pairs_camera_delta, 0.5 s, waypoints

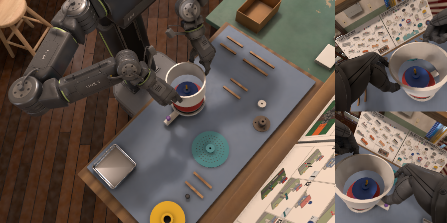R 18 -56 955, 30 15 94, 72 62 -32, 32, tips 9 9 104, 11 71 105, 6 37 61, -8 34 54, -18 33 49. L 104 -144 980, -10 55 83, -73 -61 32, 29, tips 10 -10 104, 12 -68 105, 5 -37 57, -8 -34 51, -18 -34 46. Base. Camera 1904, -11 -37 -92

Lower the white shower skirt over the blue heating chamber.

R: position x=+5 y=+17 z=+49 rotation rx=+0.0 ry=-0.1 rz=-0.2 grip=-1 thumb thumb_x=+3 thumb_y=+0 thumb_z=+0 index index_x=+1 index_y=-1 index_z=+0 middle middle_x=+0 middle_y=+0 middle_z=+0 ring ring_x=+0 ring_y=+0 ring_z=-1 little little_x=+0 little_y=+0 little_z=-1 | L: position x=+3 y=+18 z=+46 rotation rx=-0.1 ry=+0.0 rz=+0.3 grip=-3 thumb thumb_x=+3 thumb_y=-2 thumb_z=+0 index index_x=+1 index_y=+3 index_z=+0 middle middle_x=+0 middle_y=+0 middle_z=+3 ring ring_x=+1 ring_y=+1 ring_z=+1 little little_x=+0 little_y=+0 little_z=+2 | base forward=+0 left=+0 turn_left=+0.0
